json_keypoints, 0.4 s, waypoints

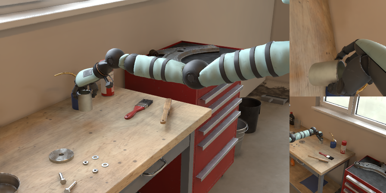R 775 302 123, 47 -21 -86, 52 85 8, 32, tips 13 14 124, 23 78 125, 5 44 63, -12 41 57, -27 39 52. Base. Camera -501 990 677, 73 -57 -37, -62 -79 -1
{"arm": {"points": [718.8, 327.2, 225.9, 761.4, 279.6, 120.9, 788.8, 323.9, 125.0], "thumb": [13.1, 14.2, 124.3], "index": [23.3, 78.4, 125.4], "middle": [5.0, 44.4, 63.4], "ring": [-11.6, 41.3, 56.6], "little": [-27.5, 39.1, 51.8]}, "base": [0.0, 0.0, 0.000]}

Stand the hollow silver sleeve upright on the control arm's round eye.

{"arm": {"points": [727.8, 291.6, 311.8, 771.1, 247.0, 207.4, 793.0, 277.2, 210.3], "thumb": [20.4, 54.2, 112.3], "index": [20.4, 38.7, 111.5], "middle": [5.0, 44.8, 63.2], "ring": [-11.6, 43.5, 55.4], "little": [-27.3, 39.4, 51.3]}, "base": [0.1, -0.1, 0.000]}
